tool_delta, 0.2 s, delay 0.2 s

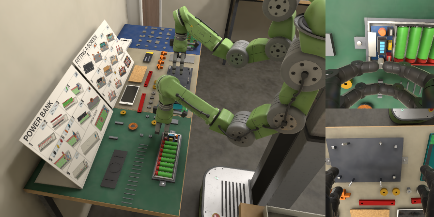R 95 762 1127, 0 100 0, -16 0 -99, 126, tips 18 -74 147, 18 74 147, -18 74 147, -18 -74 147. L 10 850 741, -7 100 0, -17 -1 -98, 4, tips 19 11 131, 18 -9 131, -18 -6 129, -18 6 129. Base. Camera 899, 1 69 72, 100 -1 0

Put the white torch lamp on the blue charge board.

R500501500 L500500507501500500496t500496498i500507496m500504498r500496498 B500500500
